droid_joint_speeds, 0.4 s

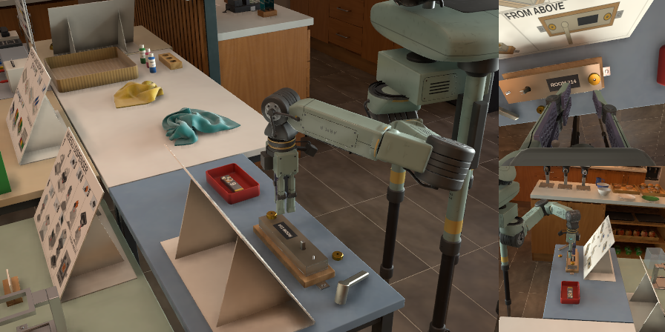R joints -81 101 70 129 69 98 130, 563 87 905, 1 0 -100, -1 -100 0, 38. Torso joints 588. Base. Camera 951 1171 1621, -24 -85 -47, -95 29 -4

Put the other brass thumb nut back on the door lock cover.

[-0.47, 0.26, 0.04, 0.10, -0.16, -0.25, -1.73, 0.68, -0.001, 0.000, 0.000, 0.000]
